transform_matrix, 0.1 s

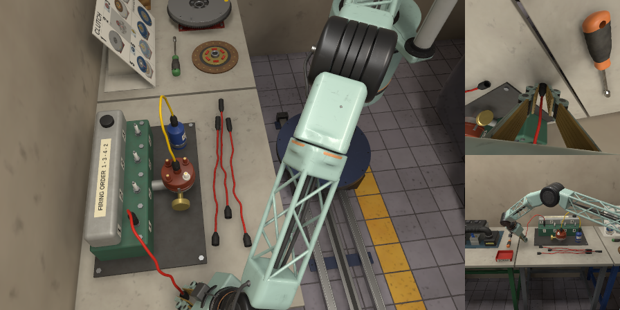R 854 610 36, 34 -41 -84, 80 60 3, 20. Base. Camera 809 826 991, -19 -51 -84, -94 34 0
matrix: -0.497 0.797 0.344 0.854 0.682 0.604 -0.413 0.610 -0.536 0.029 -0.843 0.036; gripper: 0.020
base: 0.000 0.000 0.000

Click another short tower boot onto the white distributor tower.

matrix: -0.497 0.797 0.344 0.849 0.682 0.604 -0.412 0.598 -0.536 0.029 -0.844 0.044; gripper: 0.000
